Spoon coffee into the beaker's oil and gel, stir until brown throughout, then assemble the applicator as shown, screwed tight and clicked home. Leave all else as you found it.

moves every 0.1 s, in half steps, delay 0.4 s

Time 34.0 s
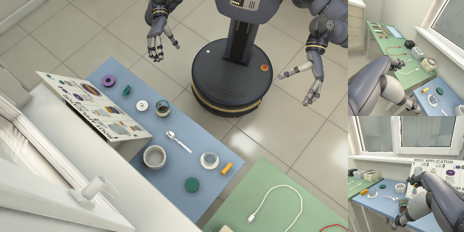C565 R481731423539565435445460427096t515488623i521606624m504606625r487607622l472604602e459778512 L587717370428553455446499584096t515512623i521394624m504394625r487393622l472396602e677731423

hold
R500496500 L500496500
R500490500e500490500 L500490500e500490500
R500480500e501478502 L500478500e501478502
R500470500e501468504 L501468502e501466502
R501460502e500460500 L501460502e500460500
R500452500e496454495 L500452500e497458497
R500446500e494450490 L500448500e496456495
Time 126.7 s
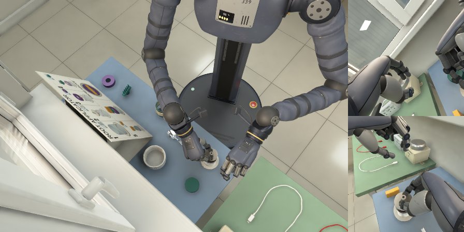C565 R518763330557582504505502400002t515534624i516559625m507545563r490543556l478541551e465740427 L532744308479584451563550559026t514474624i523433625m506433625r490460566l479461560e630729378

R500514500
hold
R500500500
hold
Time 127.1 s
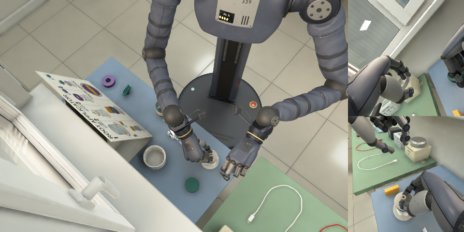C565 R518768330558581504505501400002t515534624i516559625m507545563r490543556l478541551e465740429 L532744308479584451563550559026t514474624i523433625m506433625r490460566l479461560e630729378

Rt501507498i501493498
Rt500502499i500498499
Rt500499500i500501500
Rt500498500i500502500
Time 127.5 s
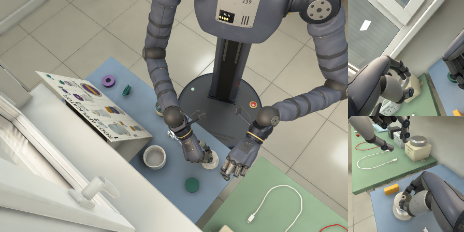C565 R518769330558581503505501400002t515534624i516559625m507545563r490543556l478541551e466740429 L532744308479584451563550559026t514474624i523433625m506433625r490460566l479461560e631729378

Rt500497500i500503500
Rt500496500i499504500
Rt500493500i499507500m500499505r500498504l500500503
Ri499506500m500499504l500499503
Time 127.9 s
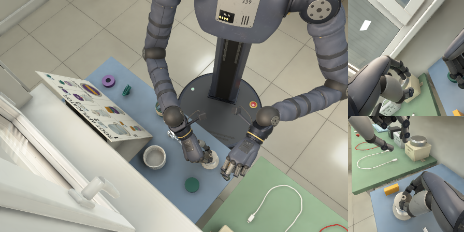C565 R518769330558581503505501400004t515533624i516560625m507545563r490543556l478541551e466740429 L532744308479584451563550559026t514474624i523433625m506433625r490460566l479461560e630729378

Ri500505500m500499508r500498507l501498506
Rt500498501m500500504r500500504l500499503
Rm500501504r500500503l500500503
Rm500500502r500500502l500500502
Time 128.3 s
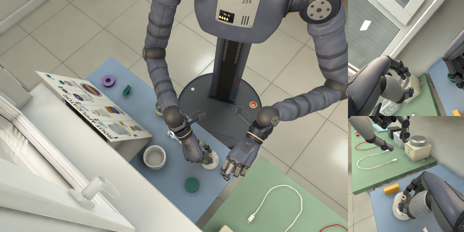C565 R518769330558581503505501400012t515528624i515566625m507544565r490542557l478541552e466740429 L532744308479584451563550559026t514474624i523433625m506433625r490460566l479461560e630729378

Rm500500502r500500502
Rm500500502r500500502
Rm500500502r500500502l501500501
R500498500
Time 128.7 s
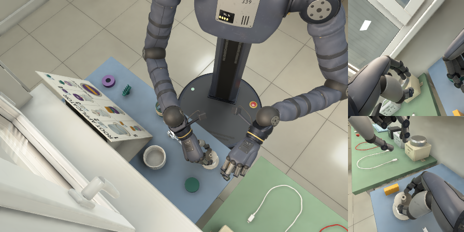C565 R518769330558581503505501400017t515524625i515569625m507544571r490541563l478540557e466740429 L532744308479584451563550559026t514474624i523433625m506433625r490460566l479461560e630729378

R500484500r500499501
R500468500m499500501l500499501
R500460500
R500456500
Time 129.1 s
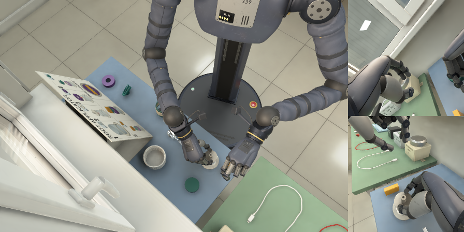C565 R518769330558581503505501400017t515524625i515569625m507544573r490541565l478540559e466740429 L532744308479584451563550559026t514474624i523433625m506433625r490460566l479461560e630729378

R500454500
R500458500
R500474500
hold
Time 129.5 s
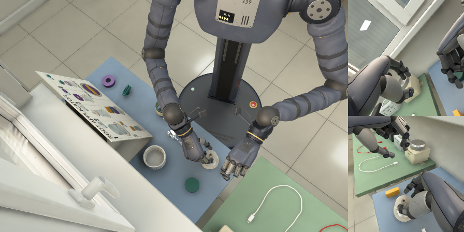C565 R518763330558581503505501400017t515524625i515569625m506543574r490540566l478539560e465740428 L532744308479584451563550559026t514474624i523433625m506433625r490460566l479461560e630729378

hold
hold
Rt500499500i500502501m500500501
Rt500491501i501511502m500501511
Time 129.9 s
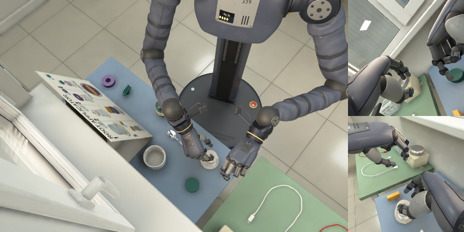C565 R518755330558582503505501400017t515524625i515569625m506543574r490540566l478539560e464739426 L532744308479584451563550559026t514474624i523433625m506433625r490460566l479461560e630729378

Rt500478501i501522502m499513534
Rt500469499i504529499m498544547
Rt500472497i507524497m499558538
Ri507515497m501544517
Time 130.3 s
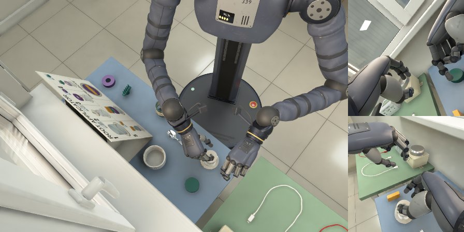C565 R518755330558581503505501400018t515524625i515571626m506543575r490540566l478539560e464739426 L532744308479584451563550559026t514474624i523433625m506433625r490460566l479461560e630729378

Rm502525502
Rm502511500
hold
hold
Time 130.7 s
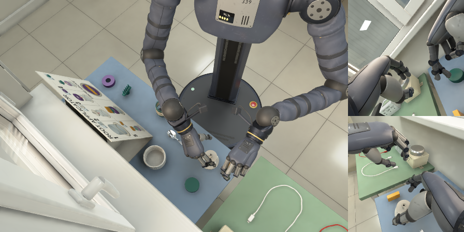C565 R518755330558581503505501400089t515492624i521602625m504590625r490540566l478539560e464739426 L532744308479584451563550559026t514474624i523433625m506433625r490460566l479461560e630729378

hold
hold
hold
R480496519507514501500t500502501i500497501m500497500
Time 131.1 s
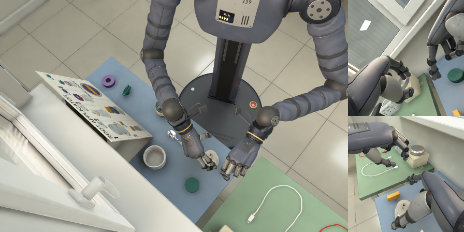C565 R518755330558581503505501400096t515488623i524606624m506606626r490540566l478539560e464739426 L532744308479584451563550559026t514474624i523433625m506433625r490460566l479461560e630729378

R456494539512530502500t500504501i500495501m500496499
R430498561514538503500t500508502m500498500
R414504576519542503500t500512502i500495501m500498500r500501498l501501498
R404508584519542505500t500502500i500499500r500501500l501500500
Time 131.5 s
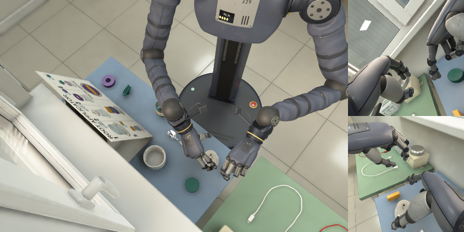C565 R518755330558581503504501400096t515488623i524606624m507607626r490540566l478539560e464739426 L532744308479585451563550559026t514474624i523433625m506433625r490460566l479461560e630729378

R404512584519542505500t500504501i500497501m500496500r500500499l500500499
R404512584517542506500t500497499i500499500m500497500r500500501l500500501
R404512584517542506500t500502500m500499500
R404514584517540506500t500506500i500498500m500498500r500500499l500500499
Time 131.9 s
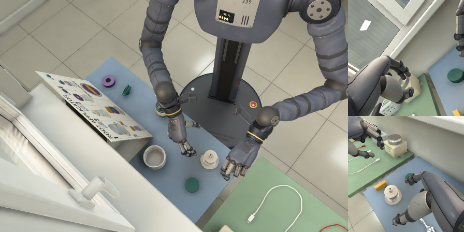C565 R505755342556582497479511403092t515495625i524600625m506604625r490540566l479539559e461741440 L532744308479584451563550559026t514474624i523433625m506433625r490460566l479461560e631729378

R404516582519540505500t500499500i500501500m500499500r500500501l500500501
R404516582518542508500t500503500i500498500m500497500r500500499l500500499
R406516581519544510500t500499500m500497500r500500501l500500501
R406516583519544510500i500497500m500495500
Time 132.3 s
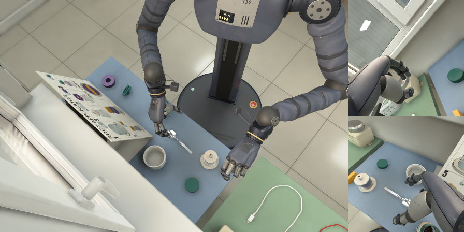C565 R484757360551585490449521417087t515497625i524598626m506600625r490540566l479539559e457739460 L532744308479584451563550559026t514474624i523433625m506433625r490460566l479461560e631729378

R406516583519544510500t500501500i500501500m500499500
R406518583519544510500t500506500i500499500m500497500r500500498l501500498
R406518581517544510500t500498500i500501500m500499500r500499500l501500500
R404520582518546512500t500501500i500498500m500497500r500500499l500500499
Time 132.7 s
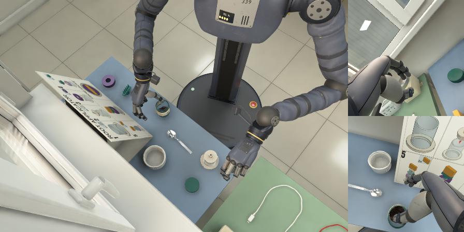C565 R461761379542590486422528443082t515500625i524596626m506597625r490540566l478539559e457734477 L532744308479584451563550559026t514474624i523433625m506433625r490460566l479461560e631729378

R406520583519548514500t500498500r500500501l500500501
R408522582519550516500i500497500e509492518
R407522580520550518500t500499500i500501500e506496509
R408524578521552520500t500504500i500499500m500497500r500500499l500500499e506504498
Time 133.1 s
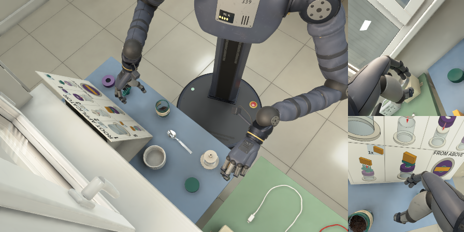C565 R440765397531594486407527475079t515501625i524596626m506594625r490540565l479539559e459729488 L532744308479584451563550559026t514474624i523433625m506433625r490460566l479461560e631729378

R415526573522554521500t500509500i500497500m500495499r500500497l501500497e506510487
R436524554517548521500t500510500m500495499e503514480
R460520534514536518500t500497499i500499499m500502500r500500502l500500501
R483512516508520510500r500500502
